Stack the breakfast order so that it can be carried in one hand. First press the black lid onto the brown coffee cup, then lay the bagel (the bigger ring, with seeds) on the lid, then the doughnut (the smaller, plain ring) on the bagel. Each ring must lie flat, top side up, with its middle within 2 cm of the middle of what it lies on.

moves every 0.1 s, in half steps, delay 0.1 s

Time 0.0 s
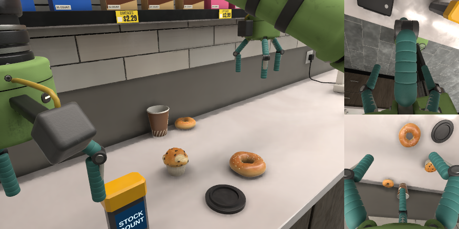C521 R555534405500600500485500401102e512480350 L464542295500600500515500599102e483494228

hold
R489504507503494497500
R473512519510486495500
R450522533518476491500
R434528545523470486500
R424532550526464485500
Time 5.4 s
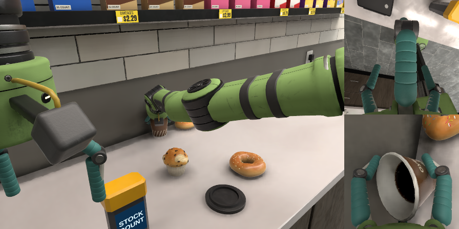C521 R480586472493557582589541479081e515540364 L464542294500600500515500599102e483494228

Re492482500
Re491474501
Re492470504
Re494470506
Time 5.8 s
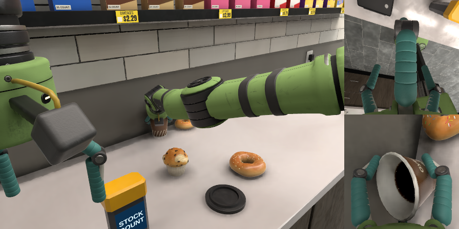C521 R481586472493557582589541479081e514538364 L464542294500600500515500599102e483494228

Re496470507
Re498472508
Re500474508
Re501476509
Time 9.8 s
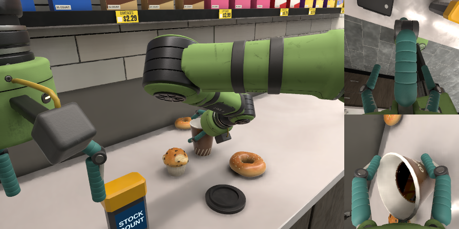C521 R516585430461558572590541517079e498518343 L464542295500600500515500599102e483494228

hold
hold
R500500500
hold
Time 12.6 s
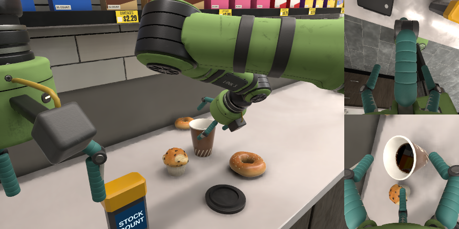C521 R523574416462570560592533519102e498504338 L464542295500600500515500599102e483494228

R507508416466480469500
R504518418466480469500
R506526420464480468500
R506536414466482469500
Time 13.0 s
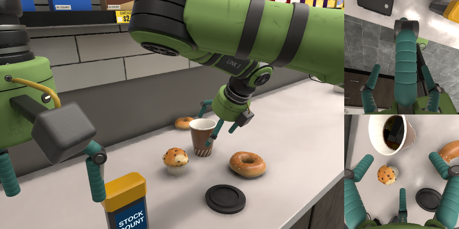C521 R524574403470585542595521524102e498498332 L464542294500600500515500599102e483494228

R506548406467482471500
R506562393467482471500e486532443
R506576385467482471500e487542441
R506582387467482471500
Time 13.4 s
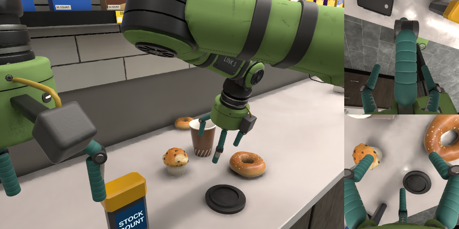C521 R525581389481595523595511531102e496499325 L464542295500600500515500599102e483494228

R506582393469482472500
R506568414474484477500
R505550435479488481500
R504530459
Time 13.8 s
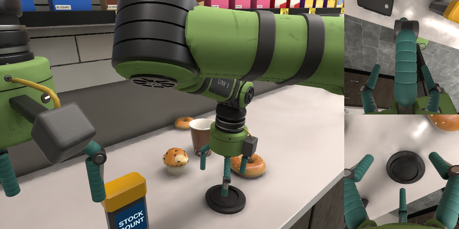C521 R526593372495600506592502539102e495506316 L464542295500600500515500599102e483494228

hold
hold
hold
hold
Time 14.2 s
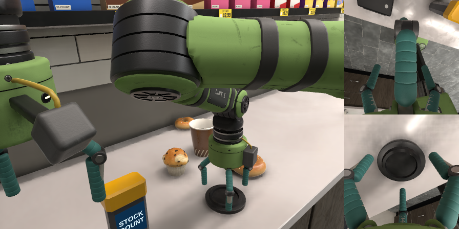C521 R526597367500600500591500541102e495508313 L464542295500600500515500599102e483494228

R500512500498498499500
R498524499
R498532499
R498530499
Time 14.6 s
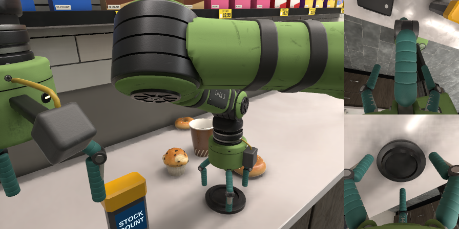C521 R526598367500600499591500542102e494509314 L464542294500600500515500599102e483494228

R499522502
hold
hold
R500500500500500500485
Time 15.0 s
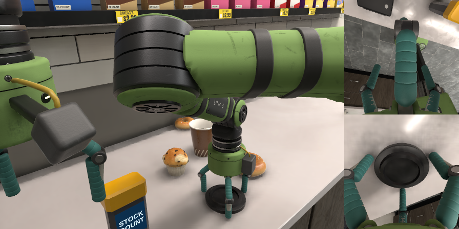C521 R526603367500600499591500542102e494512315 L464542295500600500515500599102e483494228

hold
hold
hold
hold
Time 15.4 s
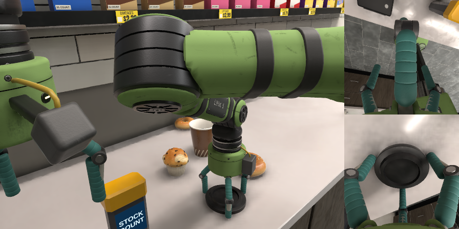C521 R526602367500600499591500542095e494512315 L464542294500600500515500599102e483494228

hold
R499482502502500501500
R500462508
R497438524
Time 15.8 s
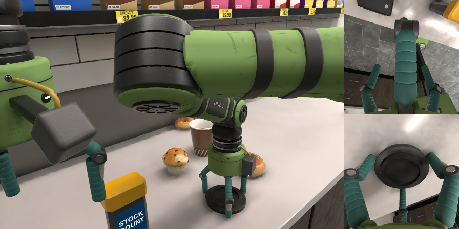C521 R526602367500600499591500542095e494512315 L464542295500600500515500599102e483494228

R495424544
R492412567
R490406587
R490404601
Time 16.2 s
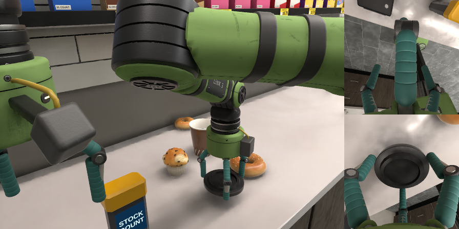C521 R525591372500600500591500542095e495504317 L464542294500600500515500599102e483494228

R487408609
R487418617
R487432624
R486452634e526494604
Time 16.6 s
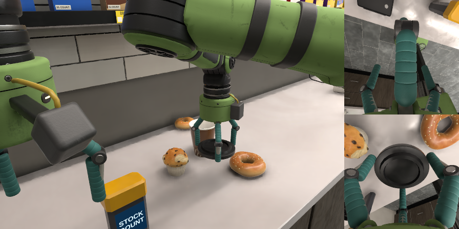C521 R523577389500600500591500542095e497498328 L464542295500600500515500599102e483494228

R485470638e532506612
R486486634e537510610
R487494624
R488498599
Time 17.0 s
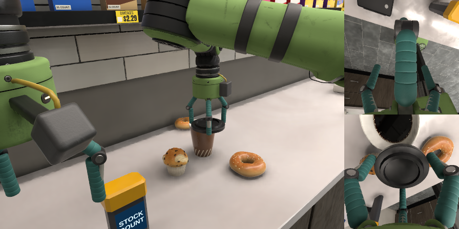C521 R521570410500600499591500542095e502497344 L464542295500600500515500599102e483494228

R490498572
R494500540
hold
R498500506
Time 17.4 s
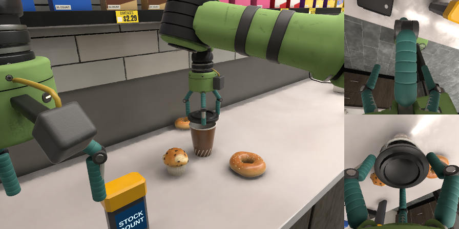C521 R520570423500600500591500542095e507500356 L464542295500600500515500599102e483494228

hold
hold
hold
R500514500
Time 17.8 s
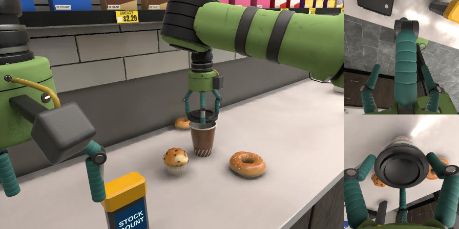C521 R519570424500600500591500542095e507500356 L464542295500600500515500599102e483494228

R500528500
R502534501
R501532503
R499526502
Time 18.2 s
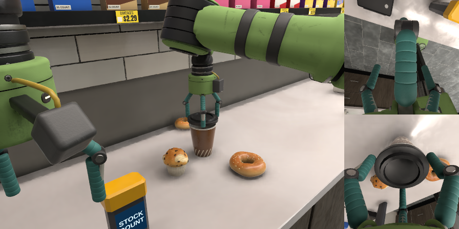C521 R519573424500600500591500542095e507502357 L464542294500600500515500599102e483494228

R500522500
R498518499
R500516500
R500520500
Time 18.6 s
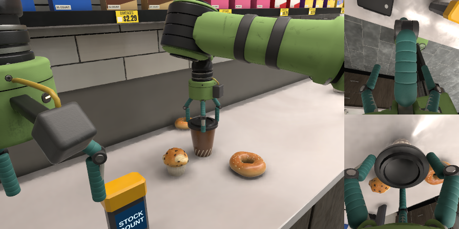C521 R519577424500600500591500542095e506504357 L464542295500600500515500599102e483494228

R500524500
R500524500
hold
hold
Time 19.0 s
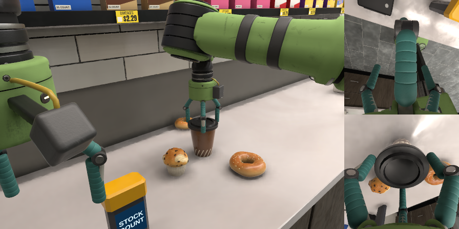C521 R519577424500600501591500542095e507505357 L465542294500600500515500599102e483494228

R499512502
R499504502500500500510
R499502502
R499498502
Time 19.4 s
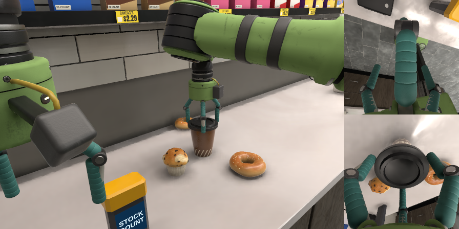C521 R519577424500600500591500542097e507505357 L465542294500600500515500599102e483494228

hold
hold
hold
hold
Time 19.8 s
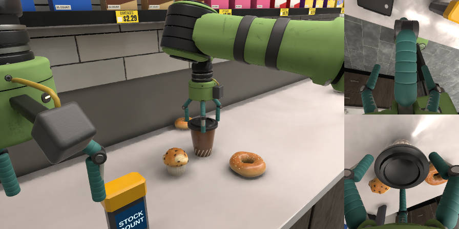C521 R519577424500600500591500542102e506505357 L464542294500600500515500599102e483494228

hold
hold
R500480500e504482501
R506464495498502499500
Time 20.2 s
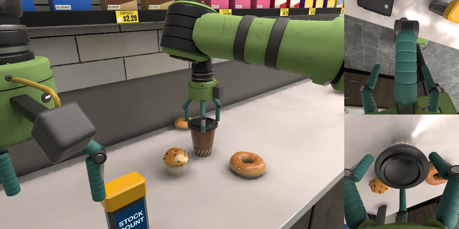C521 R519577424500600500591500542102e506505357 L464542295500600500515500599102e483494228

R522456482
R543464461
R570478436
R590486419e488462459
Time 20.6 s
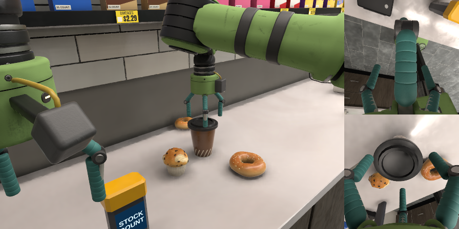C521 R522571422500600500591500541102e506500355 L464542295500600500515500599102e483494228

R604496407e491464462
R607504403e496466472
R601530410
R586560424
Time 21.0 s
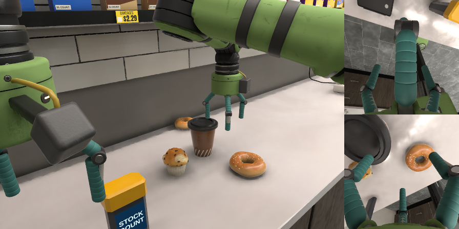C521 R537570409500600500591500541102e505495349 L464542294500600500515500599102e483494228

R560592447
R535610469
R517602486
R506582495
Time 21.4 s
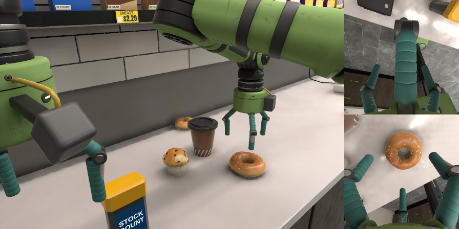C521 R548581399500600500591500541102e505498351 L464542294500600500515500599102e483494228

R503548499
R500524500
hold
hold
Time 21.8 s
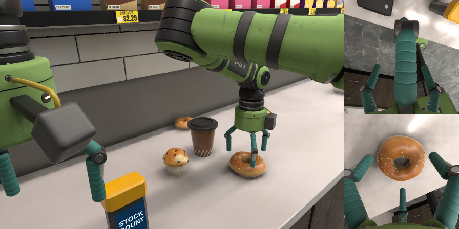C521 R549592398500600499591500541102e505504354 L464542295500600500515500599102e483494228

hold
R498518499
R499536497502498501500
R499550497
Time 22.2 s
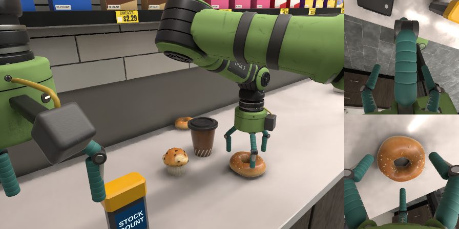C521 R548592398500600499591500541102e505504354 L464542295500600500515500599102e483494228

R500552500e504524514
R499544502
R500534500500500500479
R500516500
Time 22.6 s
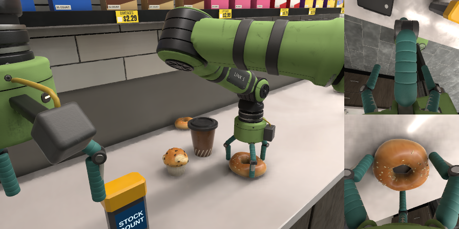C521 R548600398500600500591500542102e505508356 L464542295500600500515500599102e483494228

R500498500
hold
hold
R499502502
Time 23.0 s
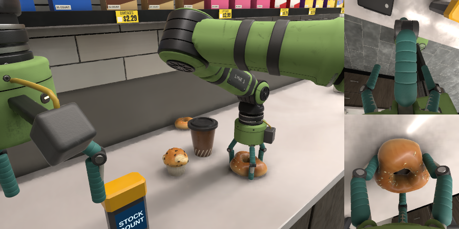C521 R549601398500600500591500542082e505508356 L465542294500600500515500599102e483494228

hold
hold
hold
hold
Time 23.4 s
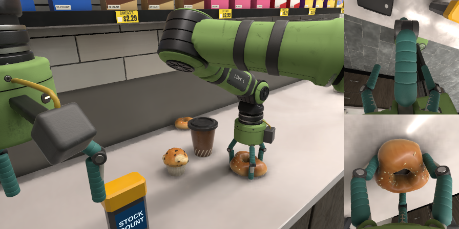C521 R549601398500600500591500542082e505508356 L464542294500600500515500599102e483494228

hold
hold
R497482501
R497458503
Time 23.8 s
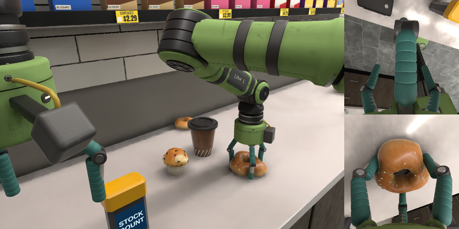C521 R549601398500600500591500542082e505508356 L464542294500600500515500599102e483494228

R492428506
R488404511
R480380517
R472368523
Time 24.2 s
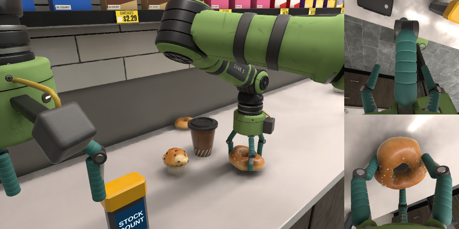C521 R548592399500600500591500542082e505503354 L464542295500600500515500599102e483494228

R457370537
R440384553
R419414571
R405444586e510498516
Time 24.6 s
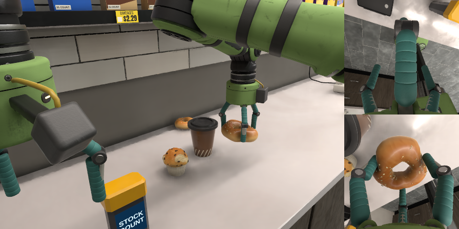C521 R542572404500600500591500542084e504494348 L464542294500600500515500599102e483494228

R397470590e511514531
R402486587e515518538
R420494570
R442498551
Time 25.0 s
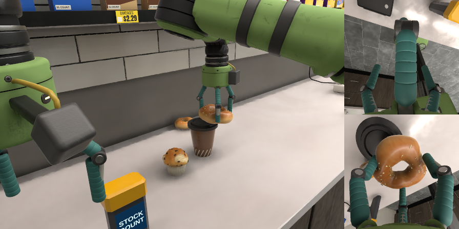C521 R527565417501600499591500542083e506495352 L464542295500600500515500599102e483494228

R466500529
hold
hold
hold
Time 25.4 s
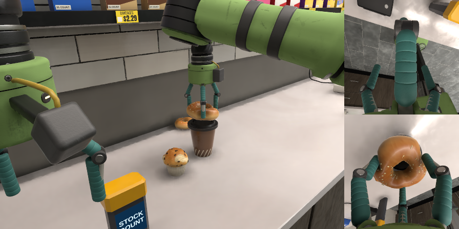C521 R519565424500600500591500542081e507497356 L464542295500600500515500599102e483494228

hold
R501510498
R499520496
R499526496
